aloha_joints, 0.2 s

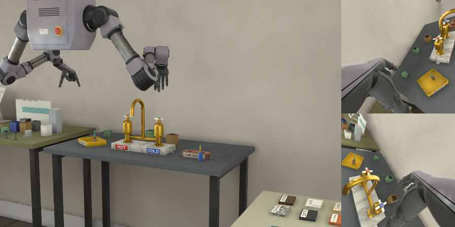R joints -8 38 133 45 -79 -4, 409 -305 358, 0 0 -100, 85 53 0, 96, tips 15 -12 123, 26 105 124, 5 105 125, -16 106 122, -40 102 103. L joints -6 36 132 45 -80 -5, 414 304 358, 0 0 -100, -85 53 0, 71, tips 15 12 123, 26 -105 125, 5 -44 74, -11 -40 66, -27 -38 59. Torso joints 713. Base. Camera -1674 -1403 561, 89 44 -14, 44 -90 0
[-0.109, 0.634, 2.305, 0.784, -1.399, -0.088, 0.74, 0.015, 0.012, 0.123, 0.026, -0.105, 0.125, 0.005, -0.044, 0.074, -0.011, -0.040, 0.066, -0.027, -0.038, 0.059, -0.134, 0.660, 2.319, 0.789, -1.373, -0.075, 1.00, 0.015, -0.012, 0.123, 0.026, 0.105, 0.124, 0.005, 0.105, 0.125, -0.016, 0.106, 0.122, -0.040, 0.102, 0.103, 0.713, 0.000, 0.000, 0.000]

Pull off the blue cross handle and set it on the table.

[-0.110, 0.635, 2.305, 0.784, -1.399, -0.088, 0.74, 0.015, 0.013, 0.123, 0.026, -0.105, 0.125, 0.005, -0.043, 0.074, -0.011, -0.040, 0.066, -0.027, -0.038, 0.059, -0.134, 0.660, 2.319, 0.789, -1.374, -0.075, 0.82, 0.015, -0.012, 0.123, 0.026, 0.105, 0.124, 0.005, 0.053, 0.100, -0.012, 0.055, 0.105, -0.032, 0.066, 0.105, 0.713, 0.000, 0.000, 0.000]
